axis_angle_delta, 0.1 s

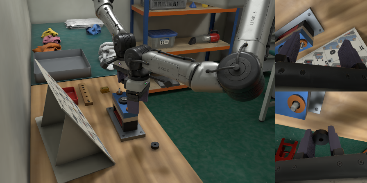R 315 -150 139, 0 0 -100, 31 -95 0, 29. L 377 103 168, 0 0 -100, 74 67 0, 80. Base. Camera 746 820 633, -40 -79 -46, -89 45 2

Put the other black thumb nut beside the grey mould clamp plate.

right position: -2.6 -2.5 -3.5; rotation: 0.00 0.00 -1.00 20.1; gripper: 2.0
left position: -0.3 -5.7 -0.5; rotation: 0.00 0.00 -1.00 21.3
base: 0.0 0.0 0.0
